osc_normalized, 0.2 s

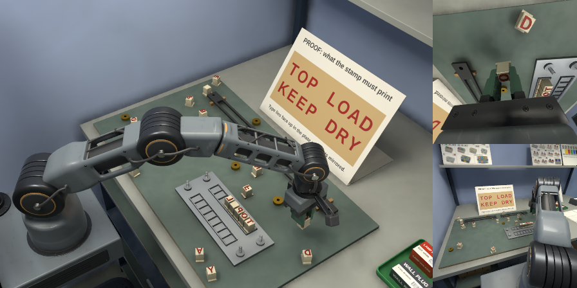R 586 -305 88, 1 0 -100, -100 -10 -1, 19. Base. Camera -12 -851 1070, 39 62 -69, 84 -54 0

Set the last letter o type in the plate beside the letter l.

[-0.155, 0.287, 0.044, 0.000, 0.000, -0.039, 1.00, 0.000, 0.000, 0.000]
